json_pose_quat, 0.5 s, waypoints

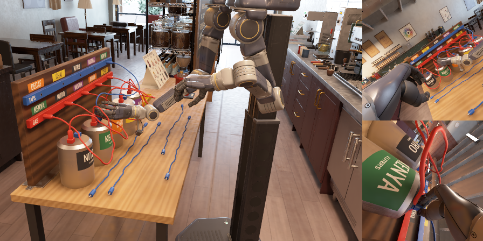R 625 -52 236, 95 -29 8, 27 94 21, 8, tips 12 35 126, 24 57 128, 5 59 130, -12 47 122, -27 49 110. L 286 269 398, 37 -31 -88, -78 41 -47, 27, tips 15 -26 124, 21 -67 125, 4 -68 125, -13 -68 121, -27 -70 109. Base. Camera 447 1282 734, -13 -92 -37, -99 13 4
{"right": {"position": [0.625, -0.052, 0.236], "rotation": [0.735, 0.168, 0.656, -0.032], "gripper": 0.008, "thumb": [0.012, 0.035, 0.126], "index": [0.024, 0.057, 0.128], "middle": [0.005, 0.059, 0.130], "ring": [-0.012, 0.047, 0.122], "little": [-0.027, 0.049, 0.110]}, "left": {"position": [0.286, 0.269, 0.398], "rotation": [0.083, -0.490, 0.836, -0.234], "gripper": 0.027, "thumb": [0.015, -0.026, 0.124], "index": [0.021, -0.067, 0.125], "middle": [0.004, -0.068, 0.125], "ring": [-0.013, -0.068, 0.121], "little": [-0.027, -0.070, 0.109]}, "base": [0.000, 0.000, 0.000]}

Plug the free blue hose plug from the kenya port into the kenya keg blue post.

{"right": {"position": [0.626, -0.052, 0.236], "rotation": [0.735, 0.168, 0.657, -0.032], "gripper": 0.000, "thumb": [0.018, 0.075, 0.109], "index": [0.018, 0.030, 0.116], "middle": [0.005, 0.039, 0.120], "ring": [-0.012, 0.048, 0.121], "little": [-0.027, 0.050, 0.110]}, "left": {"position": [0.287, 0.269, 0.397]}}
